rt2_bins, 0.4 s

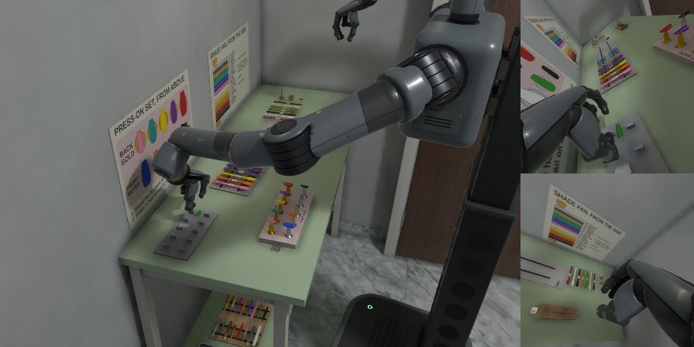R 436 -423 353, 0 0 -100, 97 -25 0, 22, tips 17 28 124, 25 66 125, 6 66 124, -13 40 66. L 615 288 45, 0 0 -100, -28 96 0, 20, tips 17 -21 107, 26 -72 109, 6 -44 75, -13 -40 66. Base. Camera -5 1107 790, 38 -75 -54, -89 -45 0

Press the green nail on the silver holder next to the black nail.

0 128 128 128 128 128 128 197 128 128 128 128 128 128 128 128 128 128 128 128 128 129 115 128 128 128 201 128 128 128 128 128 128 128 128 128 128 128 128 128 128 128
